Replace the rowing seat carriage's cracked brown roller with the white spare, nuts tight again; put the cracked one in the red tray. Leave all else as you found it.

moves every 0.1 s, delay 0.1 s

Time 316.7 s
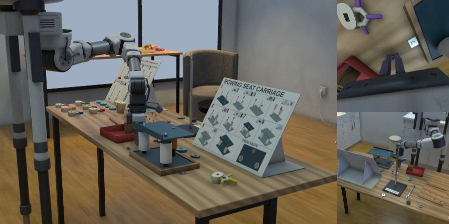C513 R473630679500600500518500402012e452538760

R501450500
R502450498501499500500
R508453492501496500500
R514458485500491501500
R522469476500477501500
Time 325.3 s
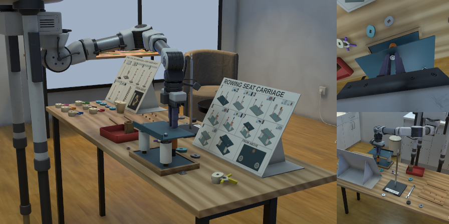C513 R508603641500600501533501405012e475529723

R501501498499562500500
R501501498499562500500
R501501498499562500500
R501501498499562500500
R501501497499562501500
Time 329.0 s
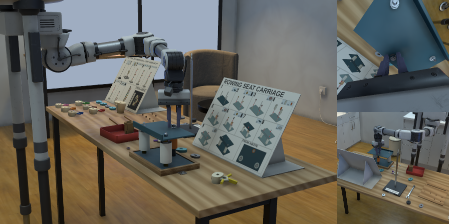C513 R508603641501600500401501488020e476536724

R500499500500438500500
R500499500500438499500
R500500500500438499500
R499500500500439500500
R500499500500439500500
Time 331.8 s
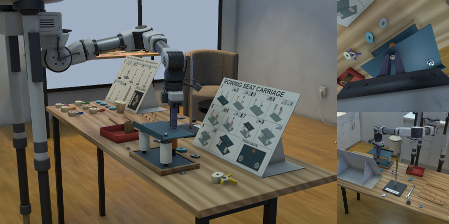C513 R508602641500600501506501400012e475530723

R501500498499562500500
R501500498499562500500
R501500498499562500500
R501500498499562501500e501511502
R501500497499562501500
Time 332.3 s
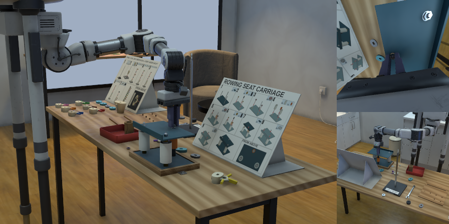C513 R508602642500600501413501451012e476534724

R500500497499562501500
R500500497499562501500
R500500497499562501500
R500500497498562501500
R499499497498562501500
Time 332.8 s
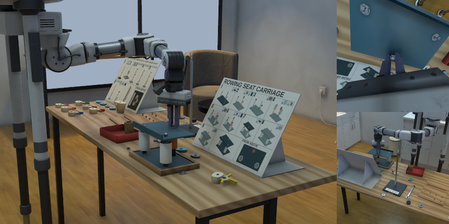C513 R508602642500600501425500566013e476538725

R499499497499562501500
R499499497499562500500
R499499498499563501500
R499499498499562501500
R499499498500558501500
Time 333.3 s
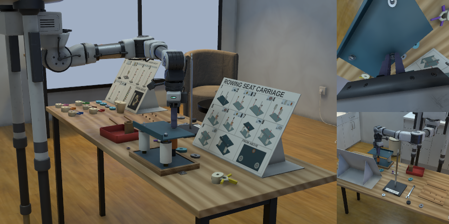C513 R508603641500600500517500599012e476540725

R499499498500551500510
R499499498499532500507
hold
hold
R500500500
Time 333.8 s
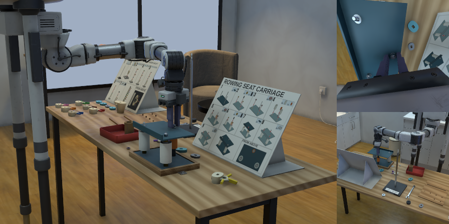C513 R508602641500600500569500572021e476541725

hold
hold
hold
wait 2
R500500500500475500500e500501500
R500500500501450500500
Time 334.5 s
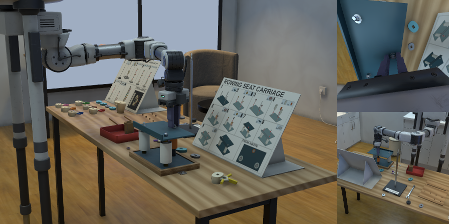C513 R508602641500600500567500575019e476541725

R500500500501439500500
R500500500500439500500
R499500500500438499500
R499500500500438499500
R500500500500438500500e500499500
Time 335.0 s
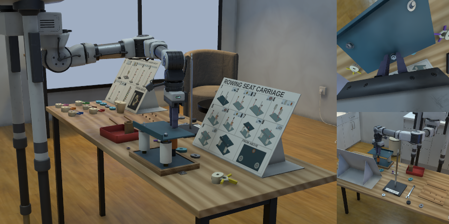C513 R508602641500600500464500593019e476539725

R500500500500438500500
R500500500500438500500
R500500500500438499500
R500500500500438499500
R500500500500439500500
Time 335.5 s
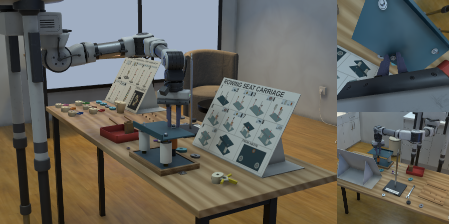C513 R508602641500600500400500508019e476537725

R500500500500439500500
R500500500500438499500
R500500500500438499500
R500500500500438500500
R500500500500438500500
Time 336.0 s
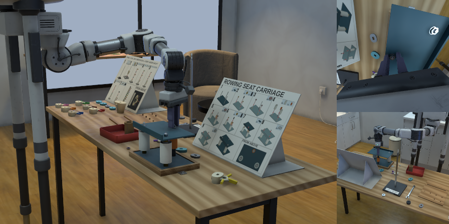C513 R508602641500600500460500409019e476533724

R500500500500438500500
R500500500500438500500
R500500500501438500500e500494497
R500500500501438500500
R500500500501440499500
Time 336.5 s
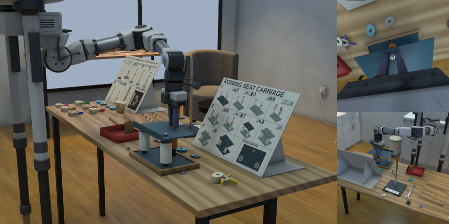C513 R508602641500600500556500417019e475529723

R500500500500447499500
R499500500500457500489
R500500500500475500500
R500500500500491500500
hold
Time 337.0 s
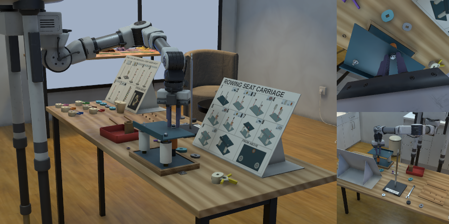C513 R508602641500600500597500476017e475525722

hold
hold
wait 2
R500500500500525500500
R500500500500550500500
R500500500500561500500
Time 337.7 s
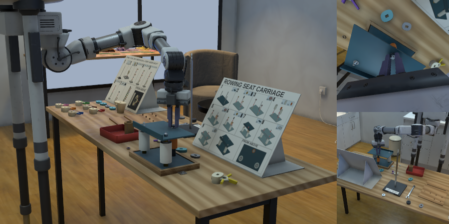C513 R508602641500600500593500464012e475526723

R501500500500561501500
R501500500500562501500
R501500499499562500500
R501500499499562500500
R501500499499562500500
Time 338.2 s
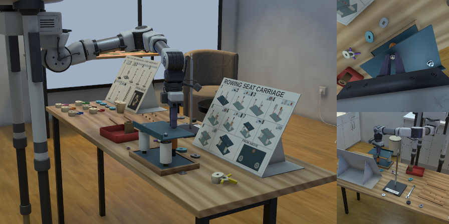C513 R508603641500600501509501400012e476531724

R502500498499562500500
R501500498499562500500
R501500497499562501500e501511502
R501500497499562501500
R501500497498562501500
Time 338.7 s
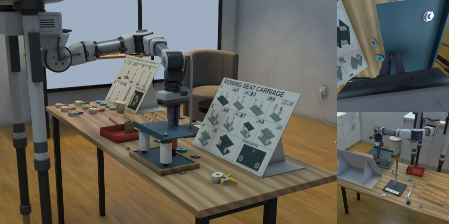C513 R508603642500600501409500459012e476536725

R500500497498562501500
R500500496499562500500
R500499496499562500500
R499499496499562501500
R499499497499562501500
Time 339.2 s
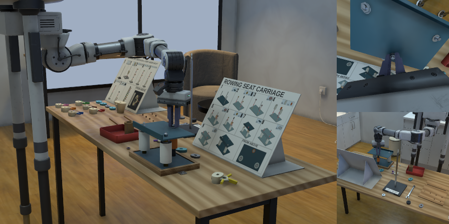C513 R508603642501600501423500564012e476538725

R499499497499563501500
R499499497499563501500
R498499497499562501500
R498499498499560501500
R498500498500553501500e501508499
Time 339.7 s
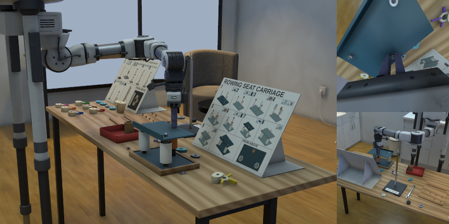C513 R508603641501600500514500599012e476540725

R499500499500543501510
R499499499500525501507
hold
hold
R499499499499500500500
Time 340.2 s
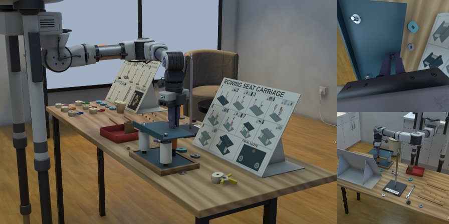C513 R508603641500600500569500572012e477542725

hold
hold
hold
hold
hold
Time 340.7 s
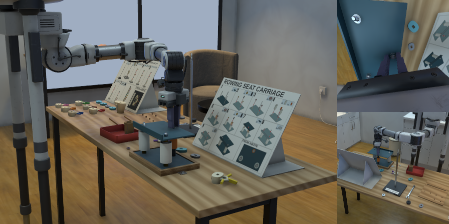C513 R508602641500600500569500572019e476542725

hold
hold
R500500500500475500500
R500500500501450500500
R500500500501439500500
R500500500500439500500
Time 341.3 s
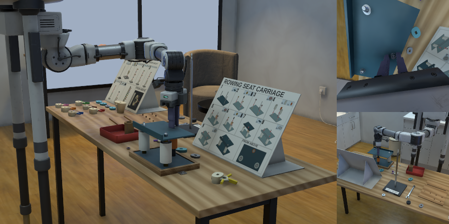C513 R508603641500600500540500592019e476541725

R500500500500438499500
R500500500500438499500
R500500500500438500500
R500500500500438500500
R500500500500438500500
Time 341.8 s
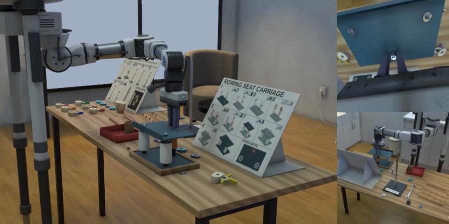C513 R508603641500600500435500576019e476539725

R500500500500438499500
R500500500500438499500
R500500500500438500500
R500500500500439500500
R500500500500439500500
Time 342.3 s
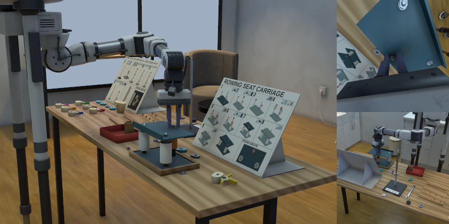C513 R508603641500600500403500474019e476536724

R500500500500438499500e499496501
R500500500500438499500
R500500500501438500500
R500500500501438500500
R500500500500438500500
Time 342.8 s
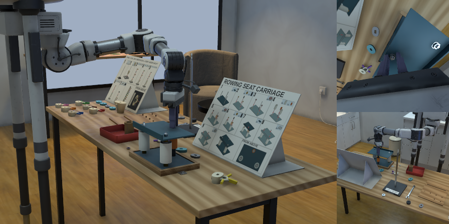C513 R508603641500600500481500402019e476533724

R499500500500438499500
R499500501500438499500
R500500500500440500500
R500500500500447500500
R500500500501457500489
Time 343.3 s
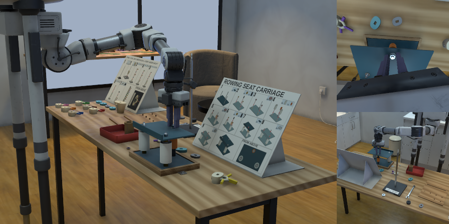C513 R508603641500600500585500448019e475527723

R500500500500475500500
R500500500500491500500
hold
R500500500
hold
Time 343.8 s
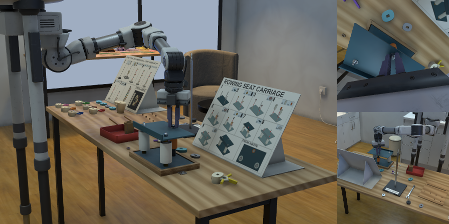C513 R508603641500600500597500476012e475526722

hold
hold
R500500500500525500500
R500500500500550500500
R500500500499561501500
R501500500499561501500
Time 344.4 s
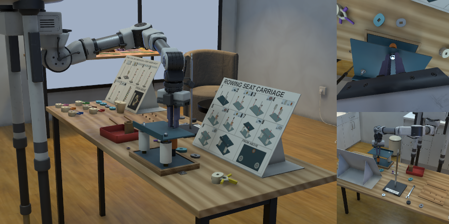C513 R508603641500600500577500436012e475527723

R501500499500562500500
R501500499499562500500e502512501
R501500499499562500500
R501500499499562500500
R501500498499562500500
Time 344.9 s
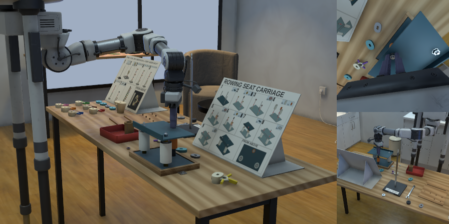C513 R508603641500600500475500403012e476533724

R501500498499562500500
R501500498499562500500
R501500497499562500500
R501500497499562501500
R500500497499562501500
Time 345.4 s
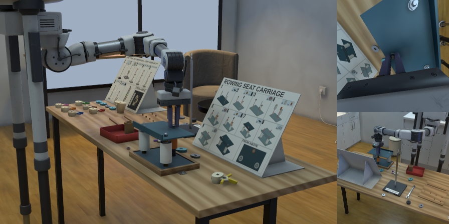C513 R508603642500600501402501480012e476536725

R500500497499562501500
R500500497499562501500
R499500497499562501500e501510500
R499500497499562501500
R499500497499562501500
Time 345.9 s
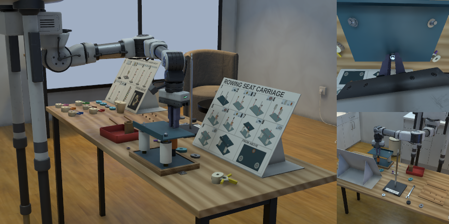C513 R508603642501600501439500580012e476539725

R499500497499562501500
R499500498499562501500
R499500498499561501500
R499499498499554501500
R499499498500543501510
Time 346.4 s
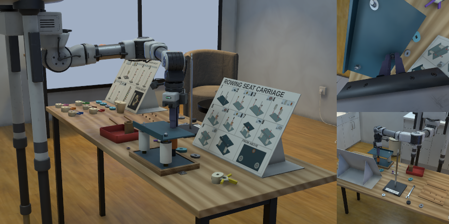C513 R508603641500600500551500586012e476541725

R499499499500525500507
hold
hold
R500500499500500501500
hold
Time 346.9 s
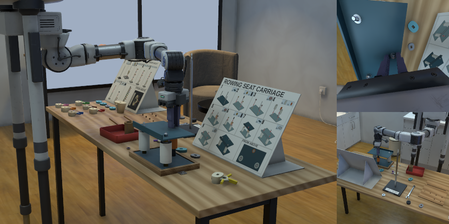C513 R508603641500600500569500572019e476541725

R500501500500500500500
hold
hold
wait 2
R500499500500475500500
R500500500500450500500
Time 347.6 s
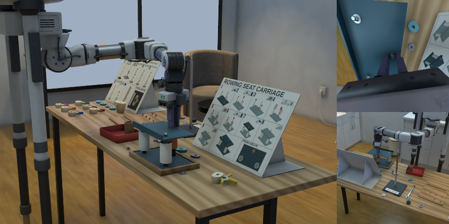C513 R508603641500600500569500572019e476542725

R500500500500439500500
R500500500500438499500e500500500
R500500500500438499500
R500500500500438500500
R500500500500438500500
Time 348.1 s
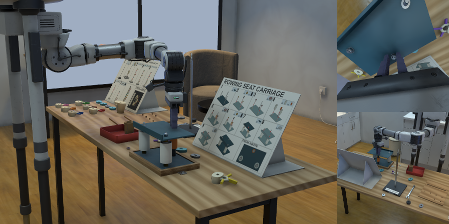C513 R508603641500600500475500597019e476541725

R500500500500438500500
R499500500500438500500
R500500500500438500500
R500500500500438499500
R500500500501438499500
